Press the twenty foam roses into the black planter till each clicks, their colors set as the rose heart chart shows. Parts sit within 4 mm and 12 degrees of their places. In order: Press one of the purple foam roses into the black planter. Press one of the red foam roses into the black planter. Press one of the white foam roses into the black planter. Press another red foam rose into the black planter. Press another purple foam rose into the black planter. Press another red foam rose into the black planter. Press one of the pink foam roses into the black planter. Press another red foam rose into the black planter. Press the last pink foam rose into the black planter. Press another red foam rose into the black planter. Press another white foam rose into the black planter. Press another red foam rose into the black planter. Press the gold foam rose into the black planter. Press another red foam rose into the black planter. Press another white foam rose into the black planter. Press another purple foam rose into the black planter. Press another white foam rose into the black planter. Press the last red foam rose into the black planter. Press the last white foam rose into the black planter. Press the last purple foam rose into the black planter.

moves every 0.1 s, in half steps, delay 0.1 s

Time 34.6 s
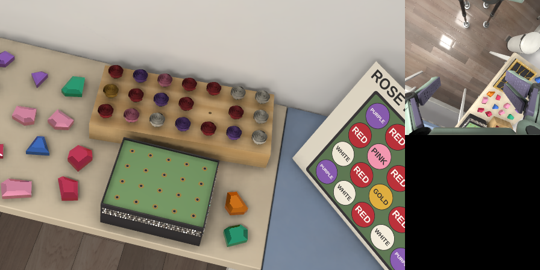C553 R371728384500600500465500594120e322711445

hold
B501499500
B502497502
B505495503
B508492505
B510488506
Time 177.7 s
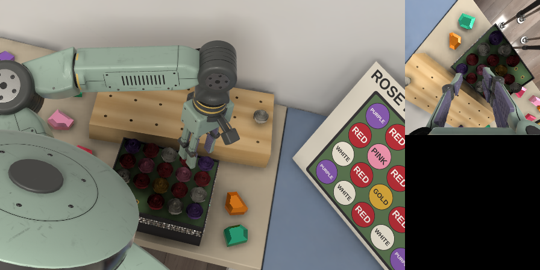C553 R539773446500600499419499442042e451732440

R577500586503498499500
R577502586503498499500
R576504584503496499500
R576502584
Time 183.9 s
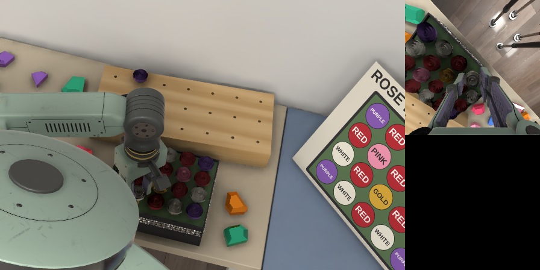C553 R509786427500600500417500444031e421740418

R500522500
R500514500
hold
hold
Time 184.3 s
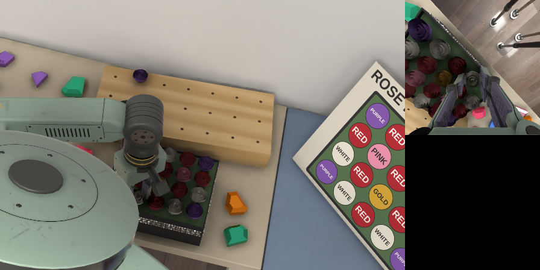C553 R509789427500600500417500444031e420742418

R501504498499500502515
R500502500499500502511
hold
hold
R500498500
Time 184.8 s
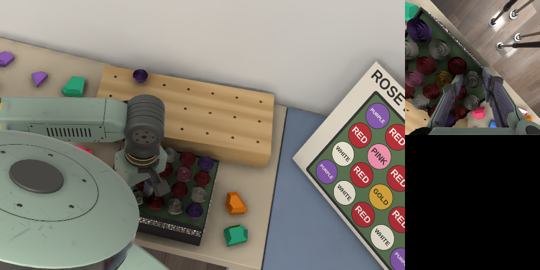C553 R509789427500600500417499444044e420742419

R500494500
R500476500
R499456502
R499440513
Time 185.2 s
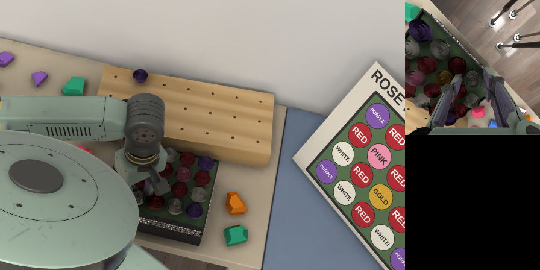C553 R509787427500600500417500444042e421741419

R500440532e510472499
R500456564500498500500
R498476591
R497492605500496500500
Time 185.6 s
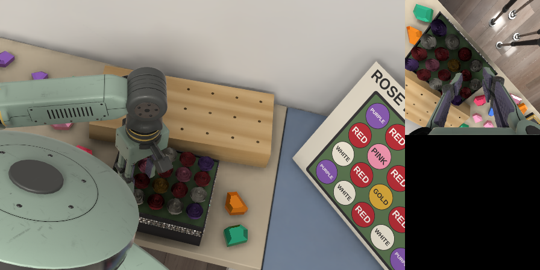C553 R509776433500600500418500443042e423736419

R497498609
R496502611502498501500
R496502611502498501500e526484520
R497502612503496499500e529468514
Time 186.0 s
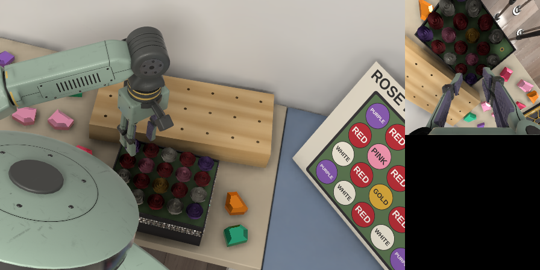C553 R508774452500600499419499442042e427738425

R497500612e534476522
R496502611504498500500
R496504611502498501500
R497502612502496501500
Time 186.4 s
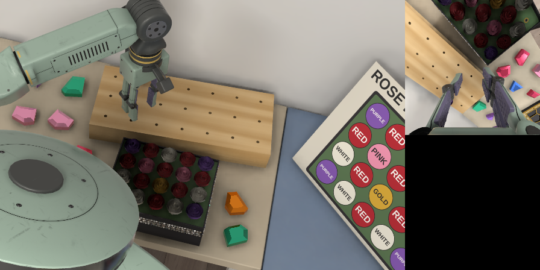C553 R508775478500600499420500440043e434734430

R497502612
R498508607504498500500
R496516602504498500500
R497538577
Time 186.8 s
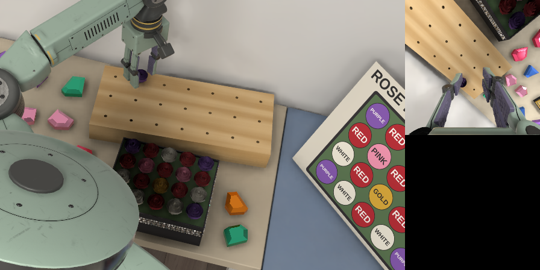C553 R507775497500600498421499439042e445736439

R499554550502498501500
R499552522502498501500
R500538507
R500518500
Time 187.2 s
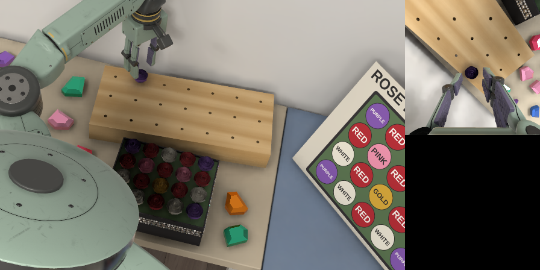C553 R507783511500600499422499438042e451741443

R500508500
hold
hold
hold
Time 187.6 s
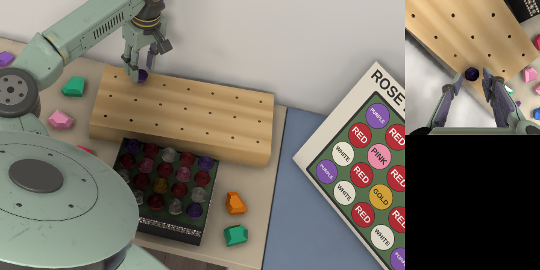C553 R507786512500600500422500437043e450742443

R500514500
R502528501
R502534501500498500500
R502526501500498500481
R500516500
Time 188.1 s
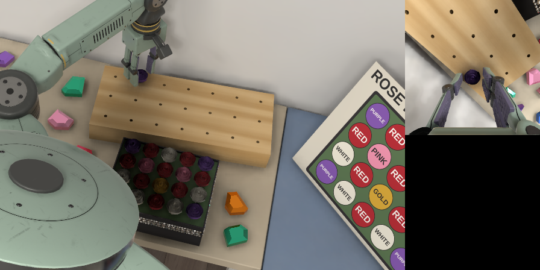C553 R507790512500600500422500437042e449744444

hold
hold
hold
hold
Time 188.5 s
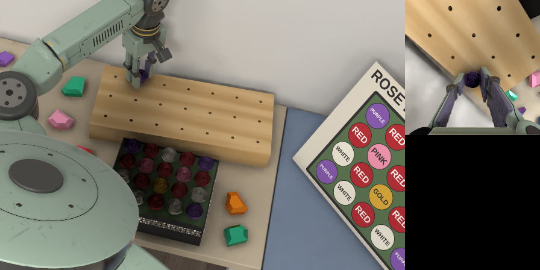C553 R507793512500600500423500437032e449745444

hold
R500496500
R500488500
R500466500
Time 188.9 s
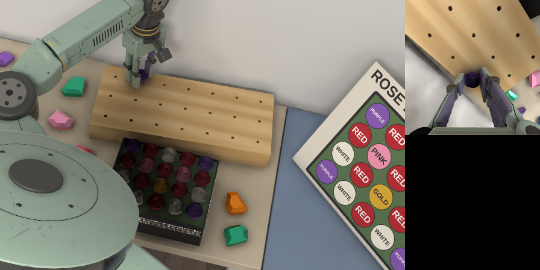C553 R507793512500600500423500437031e449745444

R500442500
R500424493500502500500
R498418480
R495432453500502500500
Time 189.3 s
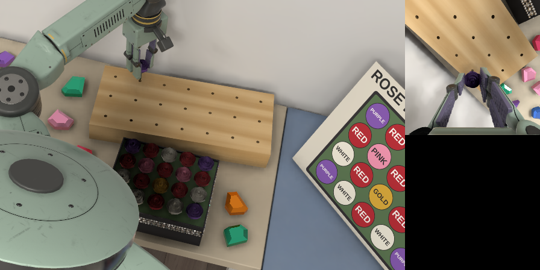C553 R507782511500600500422500437031e451740443

R493450424500502500500
R493474405
R490492397498504499500
R489500392
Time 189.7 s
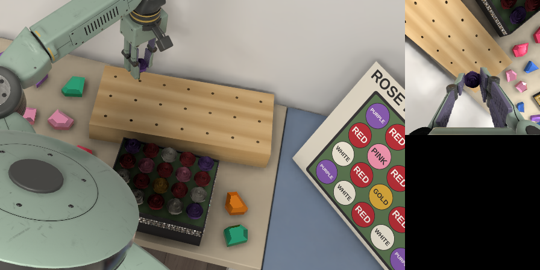C553 R506771498500600501421501438031e443734436

R490502390
R490500390497502501500
R491502393
R490502390496504500500
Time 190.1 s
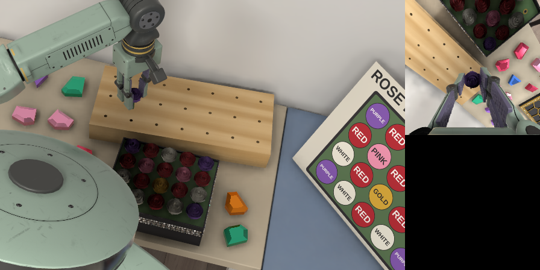C553 R504771478500600502420501440031e431733426

R490502390e458494448
R490500390e463494448
R491500393497502501500e464498451
R490502390498504499500
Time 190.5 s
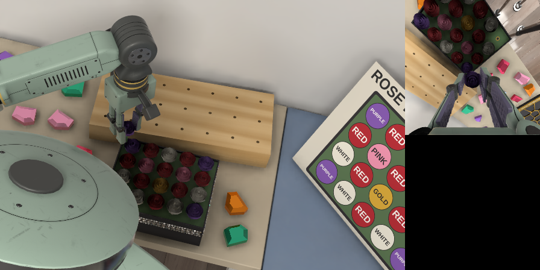C553 R502771453500600501419500441031e422732416

R491506395
R494522415496502500500
R497540441497502501500
R499542469
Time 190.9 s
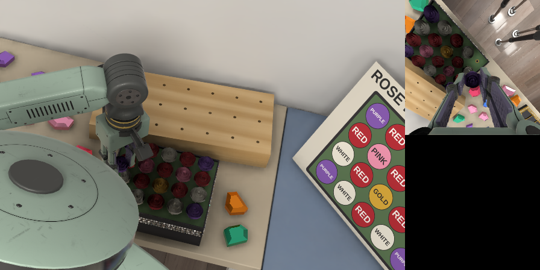C553 R500773433500600501418501443031e416733407

R500534488498502499500
R498516499
hold
R500500500
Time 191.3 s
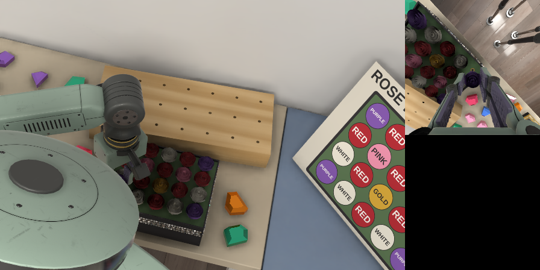C553 R500780429500600500417500444031e414737406

hold
hold
hold
R500504500
R498510499
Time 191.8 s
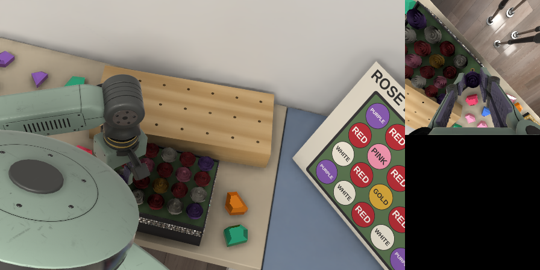C553 R500780429500600500417500444031e414737406

R498520499e496504495
R500526500
R502530501
R500532500
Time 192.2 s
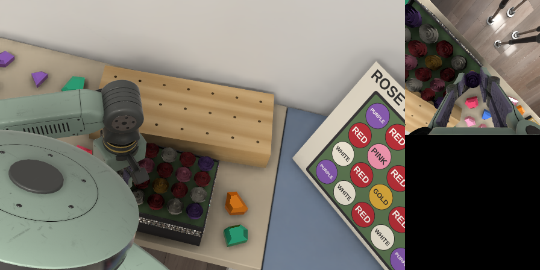C553 R499784429500600500417500444031e413738406

R500530500
R500522500
R500514500
hold
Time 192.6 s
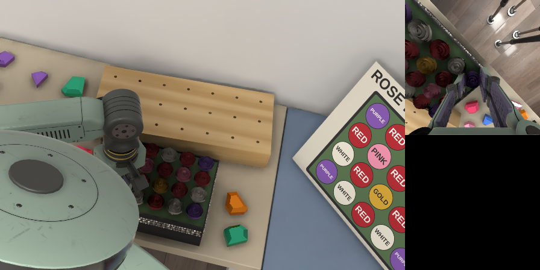C553 R500789429500600500417500444031e413740407

hold
R500504500500500500515
R500502500500500500511
hold
hold
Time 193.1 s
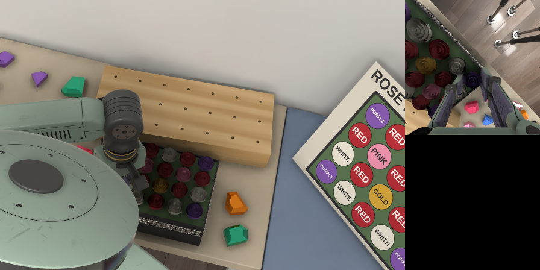C553 R500789429500600500417500444037e413740407

hold
R500494500
R500476500
R500458500
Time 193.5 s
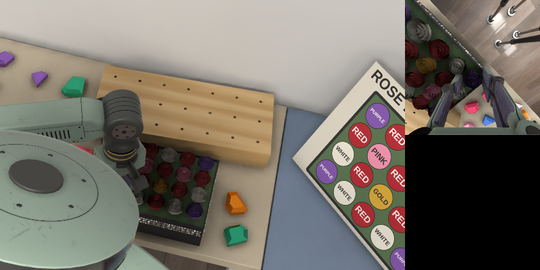C553 R500789429500600500417500444042e413740407

R500444500
R501436503500500500540
R505428507500500500540e514462499
R507426511500500500540e520458502
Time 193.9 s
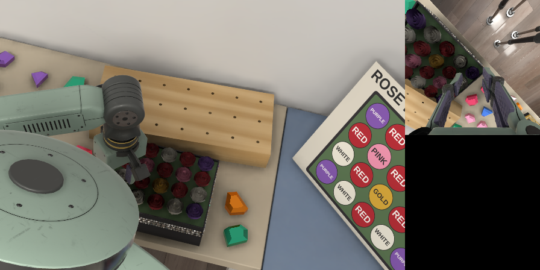C553 R500778429500600500417500444044e414736406

R513424517500500500540e524458510
R517428522500500500540e530464520
R522438529500500500534e534478536
R523450532e535494548
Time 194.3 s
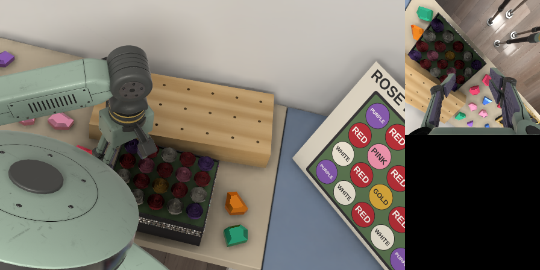C553 R502763432500600500417500444075e419728408

R519466527e530498540
R514480520
hold
R502498504
